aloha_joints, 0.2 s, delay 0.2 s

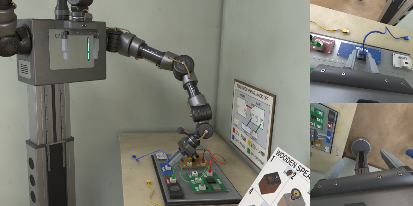R joints 151 14 -118 124 -46 42 -158, 373 -102 545, 0 0 -100, 0 -100 0, 110. L joints 73 31 -138 58 -28 56 -172, 459 296 63, -41 -56 -72, -80 59 0, 30. Torso joints 925. Base. Camera 1452 -747 640, -71 67 -21, 68 73 2
[1.278, 0.534, -2.403, 1.016, -0.482, 0.984, -3.004, 0.27, 2.629, 0.247, -2.064, 2.168, -0.804, 0.739, -2.754, 1.00, 0.925, 0.000, 0.000, 0.000]

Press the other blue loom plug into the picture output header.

[1.336, 0.556, -2.422, 1.059, -0.519, 0.994, -2.987, 0.27, 2.629, 0.247, -2.064, 2.169, -0.803, 0.738, -2.753, 1.00, 0.925, 0.000, 0.000, 0.000]
